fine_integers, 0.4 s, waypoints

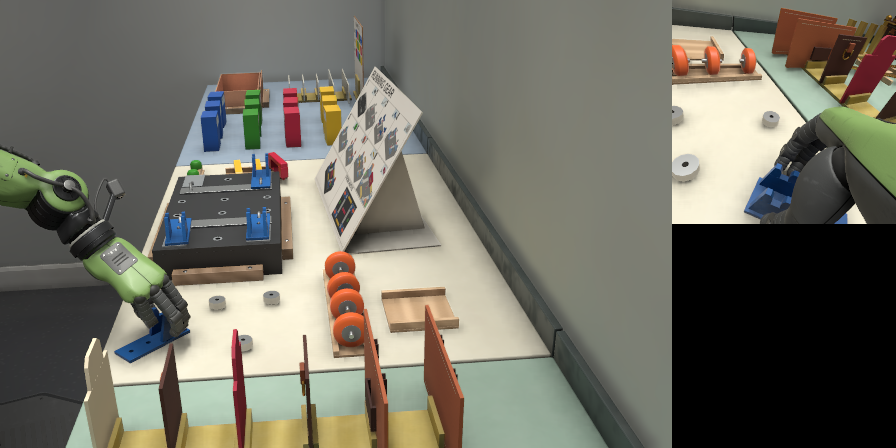R 315 -519 30, 28 13 -95, 42 -91 0, 43, tips 15 18 125, 24 75 125, 7 76 125, -10 40 66. Base. Camera 180 -1470 566, 36 84 -39, 91 -41 -3
31460,-51940,3010,-29701,-6489,-4685,4268,1531,1784,12459,2371,7531,12535,661,7573,12540,-983,4005,6593,0,0,0

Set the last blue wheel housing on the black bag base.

31436,-51977,2854,-29731,-6478,-4709,3186,1531,2384,12459,2371,7031,12535,661,7073,12540,-981,4005,6603,4,0,1
